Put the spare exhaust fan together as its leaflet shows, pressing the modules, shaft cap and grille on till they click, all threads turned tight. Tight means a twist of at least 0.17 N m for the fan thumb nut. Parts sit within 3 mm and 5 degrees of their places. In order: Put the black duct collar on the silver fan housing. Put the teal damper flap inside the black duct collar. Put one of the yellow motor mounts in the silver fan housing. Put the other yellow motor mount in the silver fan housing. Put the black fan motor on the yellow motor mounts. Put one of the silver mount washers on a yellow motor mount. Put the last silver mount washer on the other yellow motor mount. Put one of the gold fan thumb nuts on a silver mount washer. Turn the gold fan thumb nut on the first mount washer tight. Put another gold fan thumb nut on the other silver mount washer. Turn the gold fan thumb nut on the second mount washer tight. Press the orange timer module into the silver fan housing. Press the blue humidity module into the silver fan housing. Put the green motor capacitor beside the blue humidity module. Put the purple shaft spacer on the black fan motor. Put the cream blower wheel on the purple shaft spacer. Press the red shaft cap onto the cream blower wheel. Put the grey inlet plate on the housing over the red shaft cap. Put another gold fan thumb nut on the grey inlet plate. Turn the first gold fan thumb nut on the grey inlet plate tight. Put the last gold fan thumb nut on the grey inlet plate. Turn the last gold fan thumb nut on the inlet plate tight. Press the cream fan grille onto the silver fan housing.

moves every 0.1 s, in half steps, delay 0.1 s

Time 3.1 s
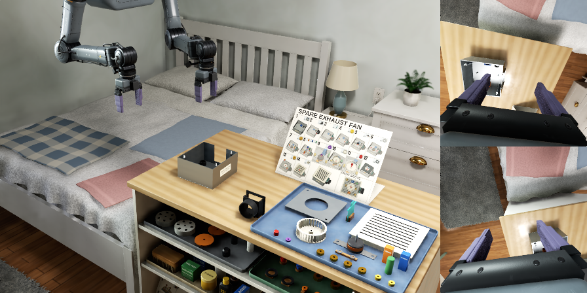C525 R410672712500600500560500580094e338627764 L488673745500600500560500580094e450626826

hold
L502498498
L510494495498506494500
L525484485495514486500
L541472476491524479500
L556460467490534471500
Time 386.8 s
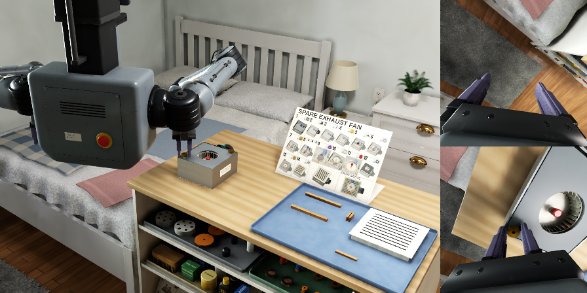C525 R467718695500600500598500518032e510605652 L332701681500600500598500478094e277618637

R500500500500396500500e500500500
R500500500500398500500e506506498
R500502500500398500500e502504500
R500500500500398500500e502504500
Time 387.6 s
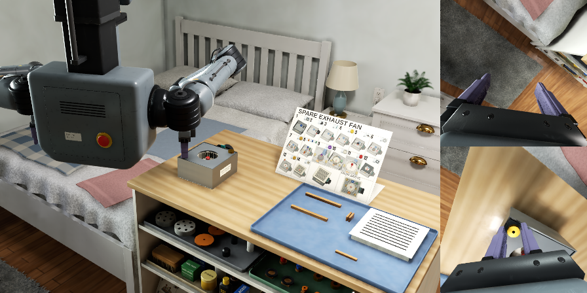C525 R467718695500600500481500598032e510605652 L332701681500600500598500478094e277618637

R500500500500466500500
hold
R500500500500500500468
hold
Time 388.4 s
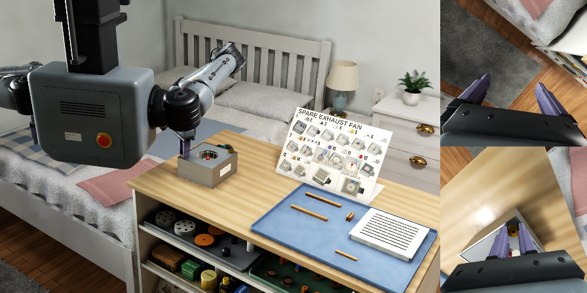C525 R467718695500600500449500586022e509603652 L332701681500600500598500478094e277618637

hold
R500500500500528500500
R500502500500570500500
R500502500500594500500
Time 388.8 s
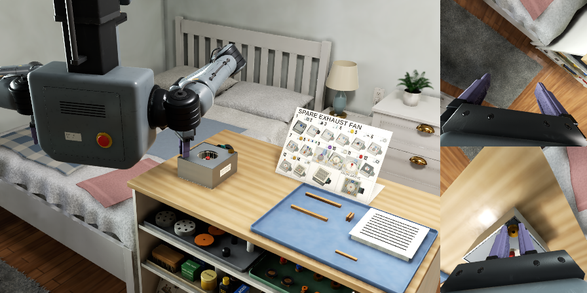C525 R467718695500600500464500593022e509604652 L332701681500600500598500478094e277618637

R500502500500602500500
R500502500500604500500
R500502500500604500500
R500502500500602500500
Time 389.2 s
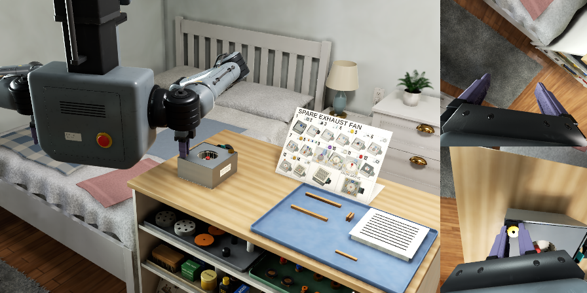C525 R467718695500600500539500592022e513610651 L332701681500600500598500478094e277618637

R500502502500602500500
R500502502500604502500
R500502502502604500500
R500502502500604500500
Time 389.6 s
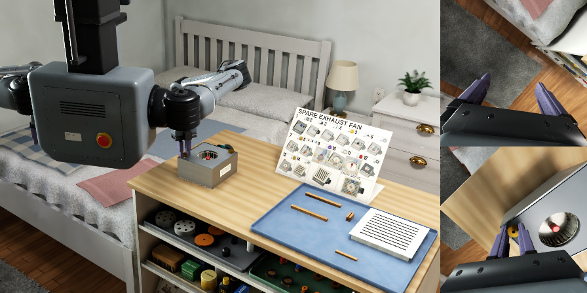C525 R467718694500600500593500538022e516616650 L332701681500600500598500478094e277618637

R500502502500604502500e506518498
R502502502502602500500e502500500
R502502502500602500500
R502502502500604500500e500504500
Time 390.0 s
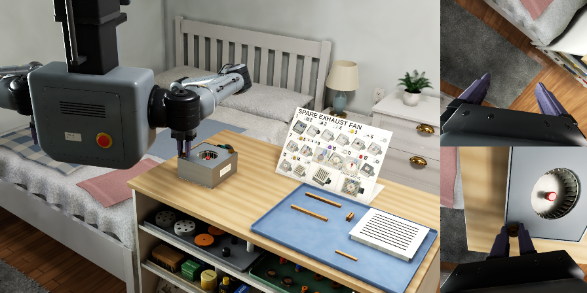C525 R467718694500600500588500453022e517620650 L332701681500600500598500478094e277618637

R502502502502604500500e500496502
R502502502500602500500
R502502500500602500500e500500500 Le500498498
R502502500500604500500e500494500
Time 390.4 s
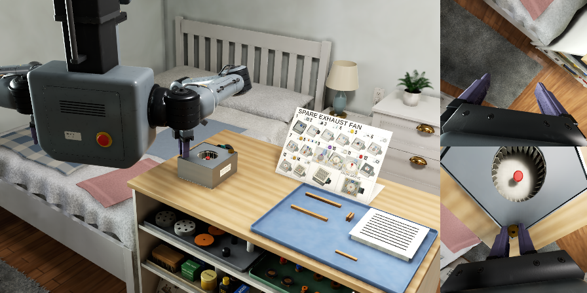C525 R467718695500600500529500404022e517620650 L332701681500600500598500478094e277618637

R502502500500604500500e500494502
R502502500500604500500
R502502500500604500500e500500500 Le500498500
R502502500500602500500e500496500
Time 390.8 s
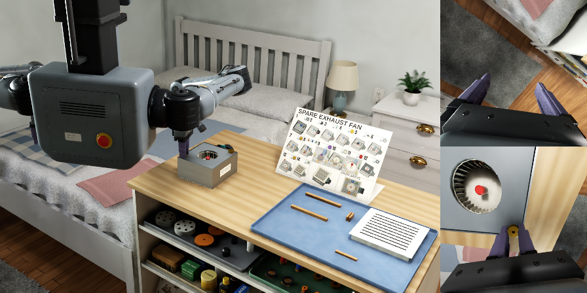C525 R467718695500600500461500408022e517621650 L332701681500600500598500478094e277618637

R502502500500602500500e500498502
R502502498500576500500e500494498
R502502498500534500500
hold
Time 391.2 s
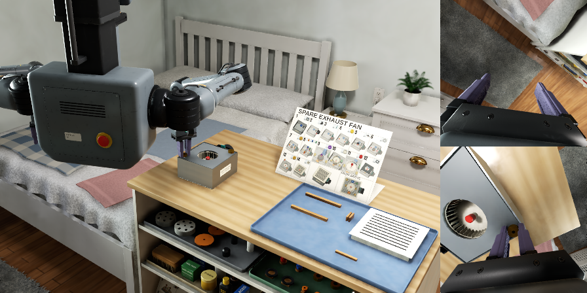C525 R467718695500600500414500449022e516619650 L332701681500600500598500478094e277618637

hold
R502502498500498500510
hold
hold
R500500500500500500500
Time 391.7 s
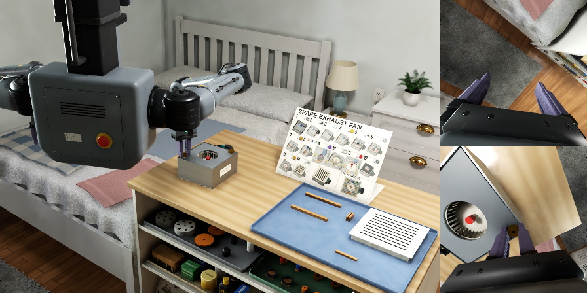C525 R467718695500600500414500449029e517619650 L332701681500600500598500478094e277618637

hold
R498500502500472500500
R500498500500430500500
R500498500500406500500
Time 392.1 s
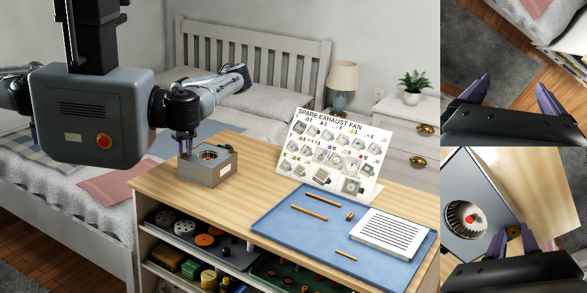C525 R467718695500600500418500442032e516619650 L332701681500600500598500478094e277618637

R500498500500398500500e492470504
R500500500500396500500
R500500500500396500500
R500500500500398500500e488470503
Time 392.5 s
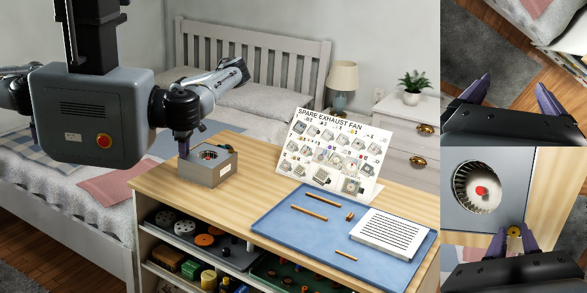C525 R467718695500600499480499402032e514613651 L332701681500600500598500478094e277618637

R500500500500398500500
R500500502502398500500
R500500500500398500500
R500500498500396498500e492486502
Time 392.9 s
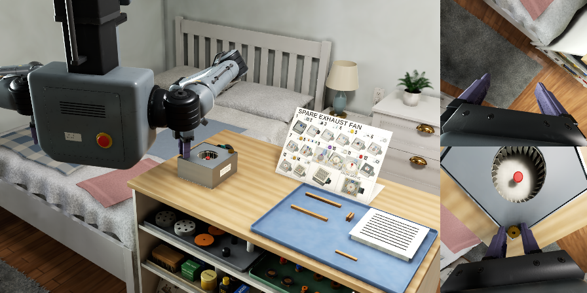C525 R467718695500600500563500422032e511607652 L332701681500600500598500478094e277618637

R500500500500396500500
R500500500500398500500e498496500
R500500500500398500500e500498500
R500500500500398500500e504500498
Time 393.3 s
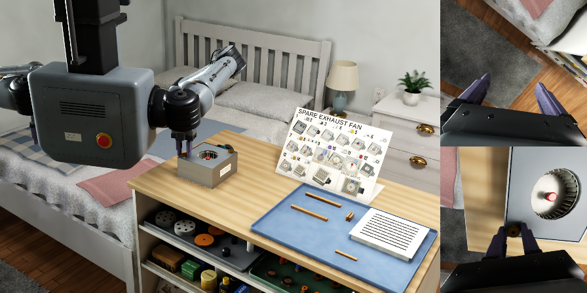C525 R467718695500600500598500480032e510605652 L332701681500600500598500478094e277618637

R500500502500398500500
R500500500500396500500e500500500
R500498500500396500500e506504498
R502500500500398500500e504502498
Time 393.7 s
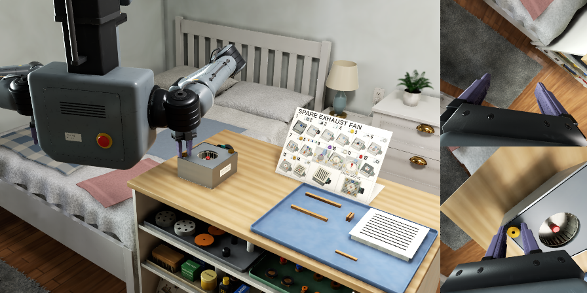C525 R467718695500600500583500555032e510605652 L332701681500600500598500478094e277618637

R500500500500398500500e506506498
R500500500500398500500
R500500500500398500500e498494500
R500500500500396500500
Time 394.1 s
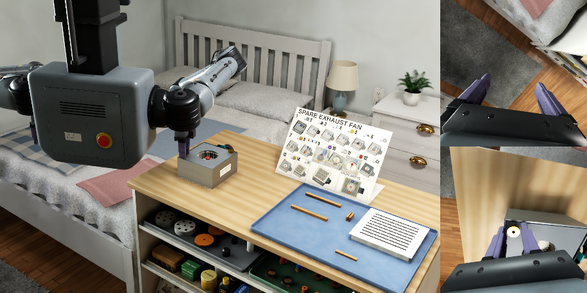C525 R467718695500600500521500598032e510605652 L332701681500600500598500478094e277618637

R500500500500398500500
R500500500500424500500
R500500500500466500500
hold
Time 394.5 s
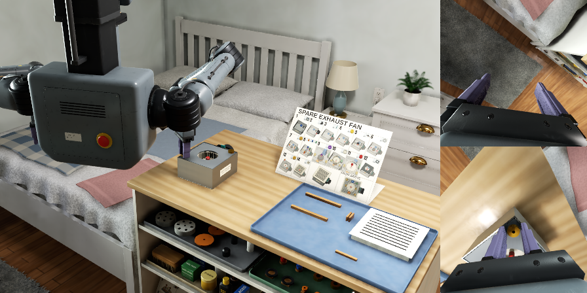C525 R467718695500600500450500587032e508601652 L332701681500600500598500478094e277618637

R500500500500500500468
hold
hold
hold
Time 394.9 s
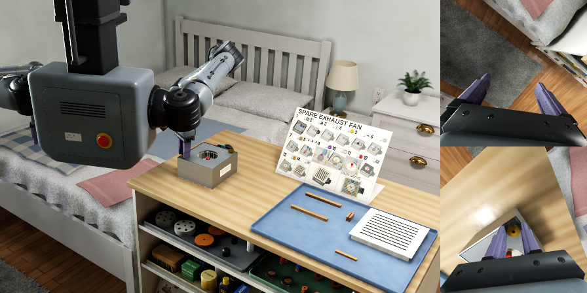C525 R467718695500600500449500586023e508601652 L332701681500600500598500478094e277618637

hold
R500500500500528500500
R500502500500570500500
R500502500500596500500
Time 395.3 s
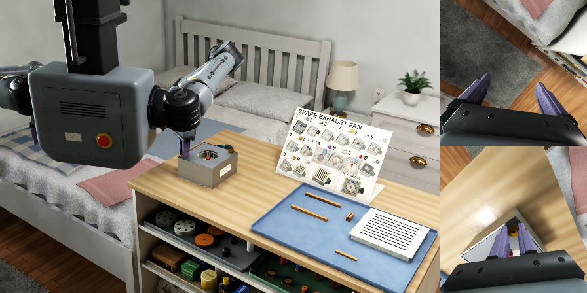C525 R467718695500600500463500593022e509603652 L332701681500600500598500478094e277618637

R500502500500602500500
R500502500500604500500
R500502500500604500500
R500502500500604500500
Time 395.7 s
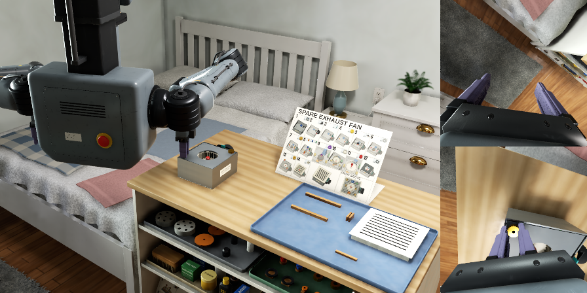C525 R467718695500600500529500596022e512608651 L332701681500600500598500478094e277618637

R500502500500604500500
R500502502500602500500
R500502502500602500500
R500502502502604500500
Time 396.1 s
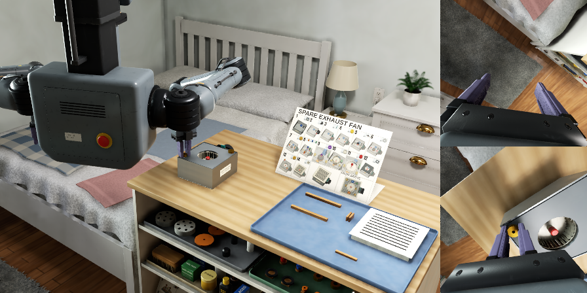C525 R467718694500600500588500547022e515615651 L332701681500600500598500478094e277618637

R500502502502604500500e508522496
R502502502500604500500
R502502502500604500500e502506500 Le500502502
R502502502500602500500
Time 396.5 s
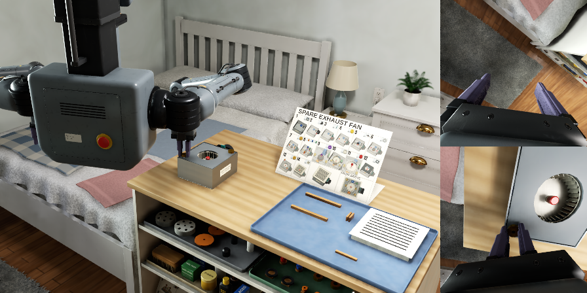C525 R467718694500600500592500461022e516620650 L332701681500600500598500478094e277619637

R502502502500602500500e500500500
R502502500502604500500e502498500
R502502500502604500500e504504498
R502502500500602500500e500500500
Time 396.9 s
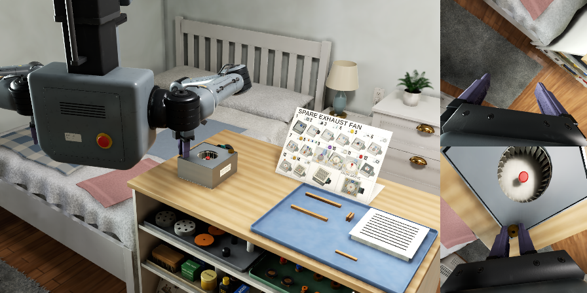C525 R467718695500600500546500411022e517620650 L332701681500600500598500478094e277619637

R502502500500602500500
R502502500500604500500e500500500
R502502500500604500500e500496498
R502502500500602500500e500500500
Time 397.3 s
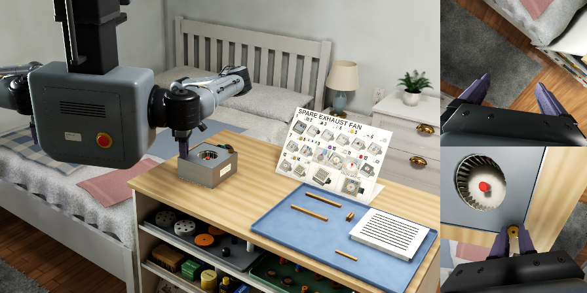C525 R467718695500600500470500405022e517621650 L332701681500600500598500478094e277618637

R502502500500602500500e502500498 Le500496498
R502502500500576500500
R502502498500534500500
hold
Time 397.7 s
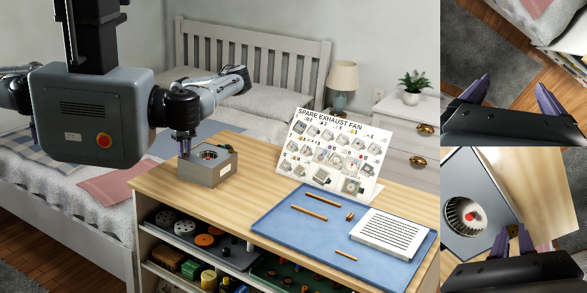C525 R467718695500600500416500446022e517621650 L332701681500600500598500478094e277618637

hold
hold
R502502498500500500510
hold
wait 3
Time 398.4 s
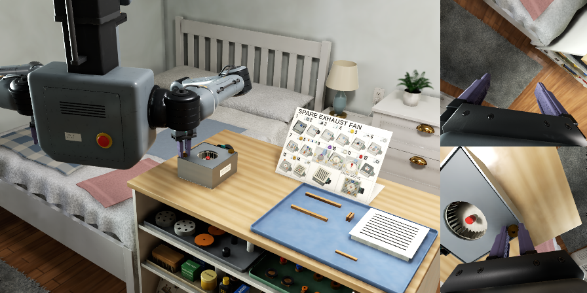C525 R467718695500600499414500449030e517621650 L332701681500600500598500478094e277618637

hold
R498500502500490500500
R500498502500452500500
R500498500500414500500e494476504
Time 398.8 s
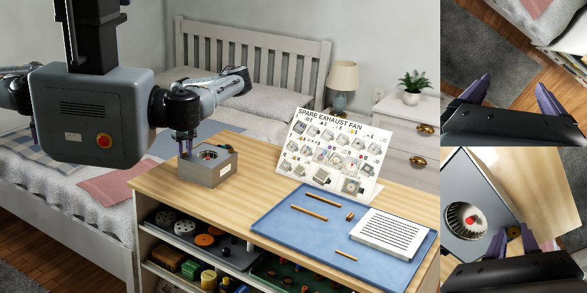C525 R467719695500600499415500447032e517621650 L332701681500600500598500478094e277618637

R500498500500400500500
R498500500500398500500
R498500500500398500500e492472504
R500500500500396500500
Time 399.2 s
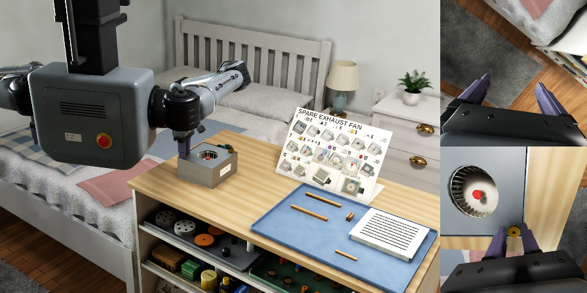C525 R467718694500600499479500402032e515615651 L332701681500600500598500478094e277618637

R502498500500396500500
R500500500500398500500e488472503
R500500500500398500500
R500500500500398500500
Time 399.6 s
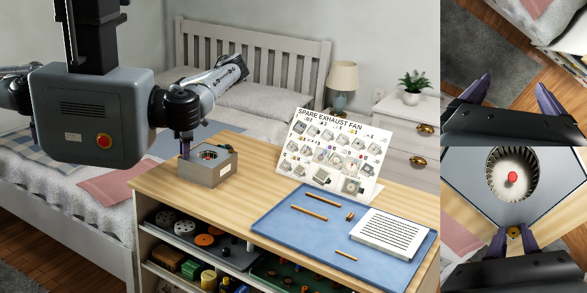C525 R467718695500600500547500411032e513610651 L332701681500600500598500478094e277618637

R500500500500398500500
R500500500500396500500e492486502
R500498502500396500500e498492500
R500500500500398500500e500498500
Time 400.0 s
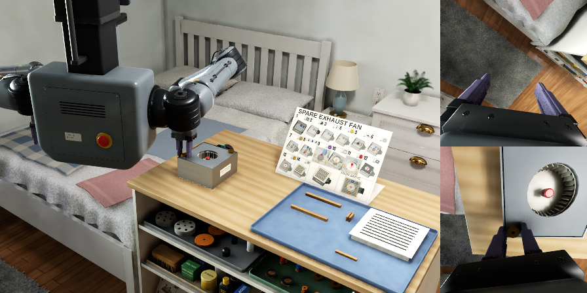C525 R467718695500600500598500480032e510606652 L332701681500600500598500478094e277618637

R500500500500398500500e500500500
R500500500500398500500e498496500
R500500500500398500500e504502498
R500500500500396500500
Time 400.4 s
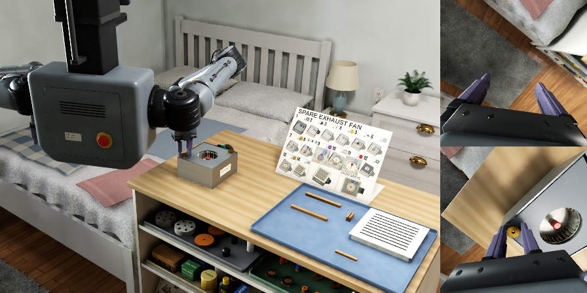C525 R467718695500600500589500546032e510605652 L332701681500600500598500478094e277618637

R500500500500396500500e506504498
R500500500500398500500
R500500500500398500500e500500500
R500500500500396500500e500500500
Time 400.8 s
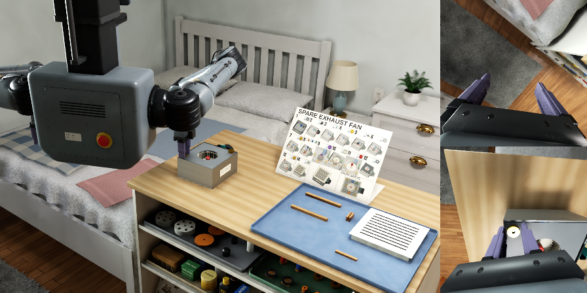C525 R467718695500600500530500595032e510605652 L332701681500600500598500478094e277618637

R500500500500398500500e500500500
R500500500500408500500
R500500500500444500500
hold
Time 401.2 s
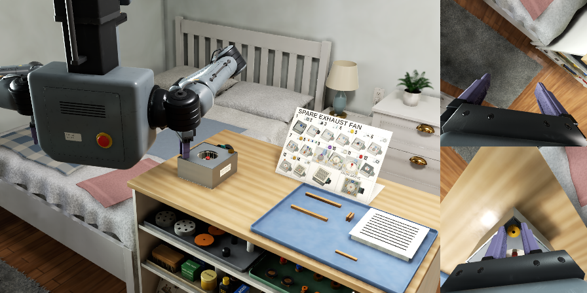C525 R467718695500600500457500590032e510604652 L332701681500600500598500478094e277618637

R500500500500498500500
R500500500500500500468
hold
hold
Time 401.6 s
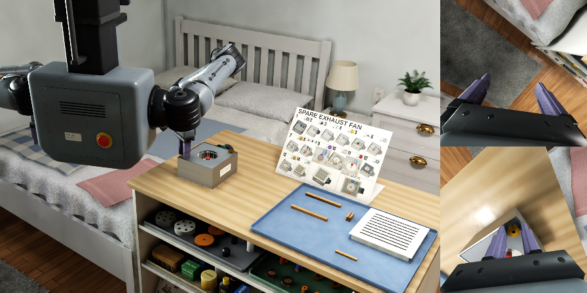C525 R467718695500600500449500586032e509604652 L332701681500600500598500478094e277618637

hold
hold
hold
R500500500500510500500
R500500500500548500500
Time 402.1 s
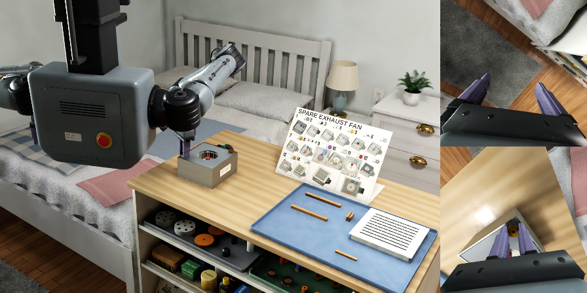C525 R467718695500600500450500586022e509604652 L332701681500600500598500478094e277618637

R500500500500586500500
R500502500500600500500
R500502500500602500500
R500502500500602500500
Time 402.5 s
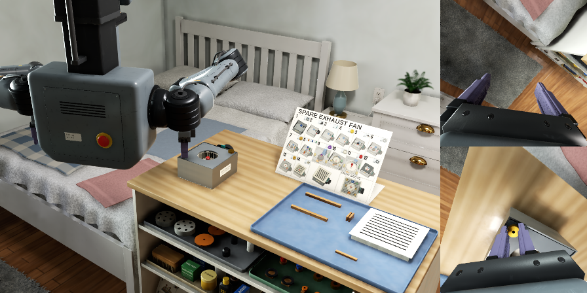C525 R467718695500600500501500600022e512608651 L332701681500600500598500478094e277618637

R500502500500602500500
R500502502500604500500
R500502502502604500500
R500502502502604500500
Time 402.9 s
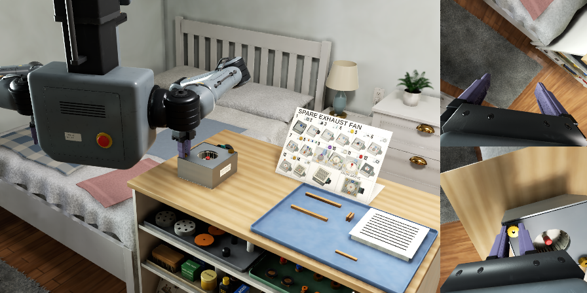C525 R467718694500600500578500563022e515616650 L332701681500600500598500478094e277618637

R500502502502602500500e506520496
R500502502500602500500
R500502502500604500500e504516498 Le500500502
R502502502502604500500e502502500
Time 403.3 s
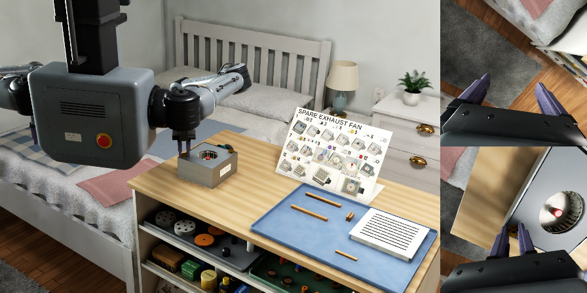C525 R467718694501600500599499490022e516620650 L332701681500600500598500478094e277618637

R502502502502602500500
R502502502500602500500e500500498
R502502502500604500500e498498502
R502502502502604500500e500492502
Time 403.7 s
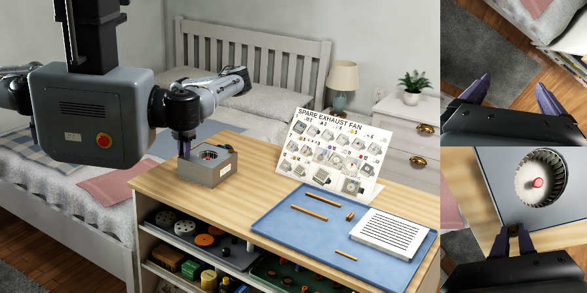C525 R467718694500600499570499429022e516621650 L332701681500600500598500478094e277618637

R502502500502604500500
R502502500500602500500e502500500 Le498500500
R502502500500602500500e500500500
R502502500500602500500e502502498 Le500498500
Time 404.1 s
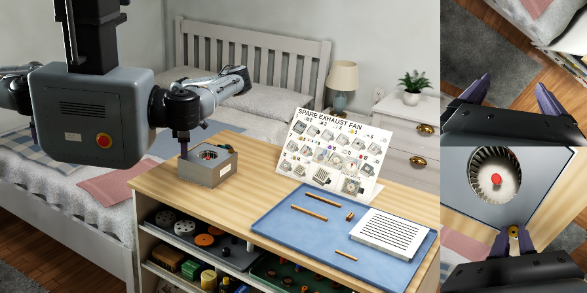C525 R467718695500600500499500400022e516620650 L332701681500600500598500478094e277618637

R502502500500604500500e500498500
R502502500500604500500
R502502500500592500500e500498500
R502502498500554500500
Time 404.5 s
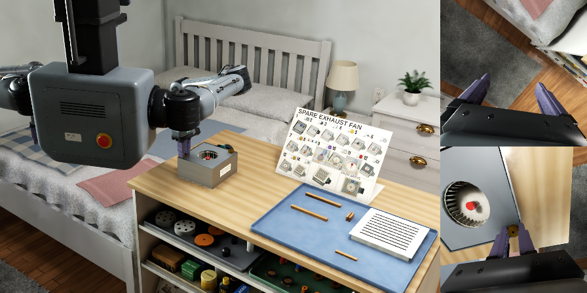C525 R467718695500600500429500430022e517621650 L332701681500600500598500478094e277618637

R502502498500518500500
hold
hold
R502502498500500500510
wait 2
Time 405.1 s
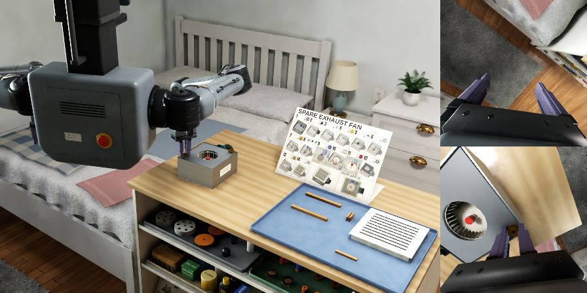C525 R467718695500600500414500450022e517620650 L332701681500600500598500478094e277618637

hold
R500500500
hold
R498498502500490500500
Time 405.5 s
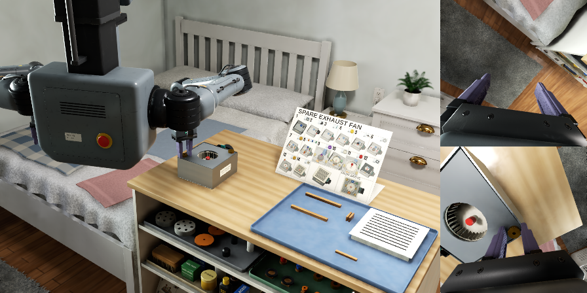C525 R467719694500600499414500449032e517620650 L332701681500600500598500478094e277618637

R500498500500452500500e498482504
R500500500500414500500
R500500500500400500500
R498500500500398500500e492472504
